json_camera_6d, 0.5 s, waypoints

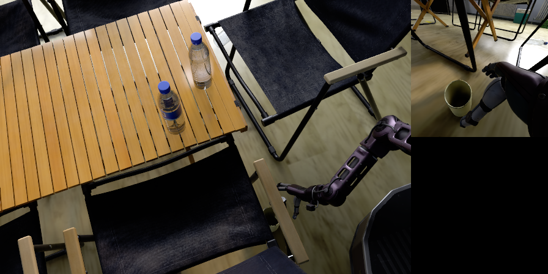R 279 241 1416, -40 69 60, -55 -71 44, 81, tips 13 -19 99, 18 98 99, 3 99 100, -10 99 97, -23 95 81. Camera 1520, -9 -47 -88
{"arm": {"position": [0.279, 0.241, 1.416], "rotation": [-0.730, 0.152, -0.666, -0.551, -0.708, 0.442], "gripper": 0.081, "thumb": [0.013, -0.019, 0.099], "index": [0.018, 0.098, 0.099], "middle": [0.003, 0.099, 0.100], "ring": [-0.010, 0.099, 0.097], "little": [-0.023, 0.095, 0.081]}}

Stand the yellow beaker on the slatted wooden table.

{"arm": {"position": [0.256, 0.283, 1.451], "rotation": [-0.731, 0.152, -0.666, -0.550, -0.708, 0.442], "gripper": 0.081, "thumb": [0.013, -0.014, 0.101], "index": [0.018, 0.093, 0.102], "middle": [0.003, 0.094, 0.103], "ring": [-0.010, 0.094, 0.100], "little": [-0.024, 0.089, 0.086]}}
